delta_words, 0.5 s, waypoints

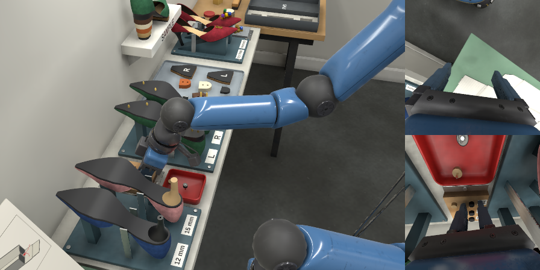R -140 736 675, -42 91 3, -6 0 -100, 26. L 115 708 314, 0 100 0, 15 0 -99, 94. Camera 761, 1 66 75, 100 -1 0

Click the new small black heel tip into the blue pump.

R right 0 tipaway 0 close 26 L right 0
